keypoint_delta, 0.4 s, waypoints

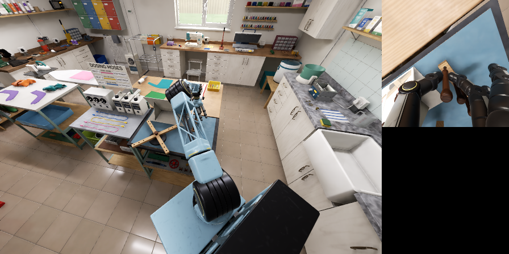R 61 852 987, 5 100 -5, 63 -7 -77, 8, tips 0 -17 175, 30 104 172, 0 15 178, -30 103 173. Base. Camera 947, 0 73 68, 100 0 0

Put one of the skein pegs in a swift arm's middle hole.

R500490500505500493495501506t500510496i500492504m500482493r500498501 B500500500
